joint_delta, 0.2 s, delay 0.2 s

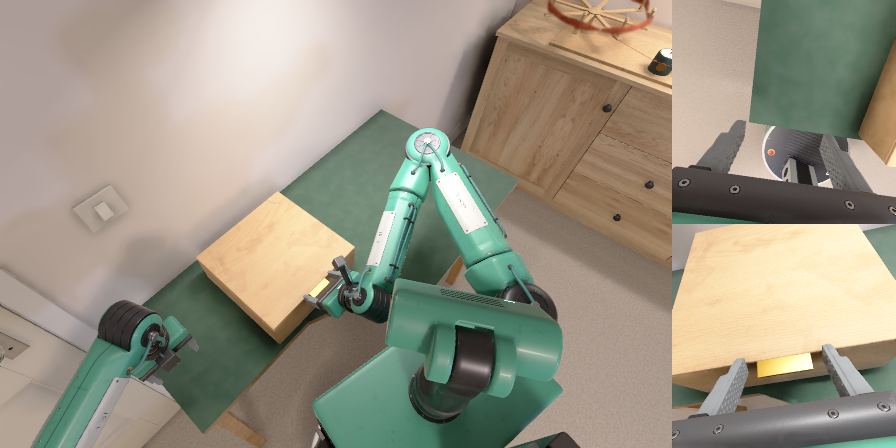R joints 99 18 -108 144 37 -95 116, 419 -17 126, 74 19 -65, 25 -97 0, 80. L joints 99 75 -81 129 -77 102 -110, 414 343 204, 0 0 -100, 24 -97 0, 80. Torso joints 530. Base. Camera 29 182 1019, 48 -31 -82, -56 -82 -2

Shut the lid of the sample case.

R505499503499517506499500 L497501498501497497499500 T503 B500500500
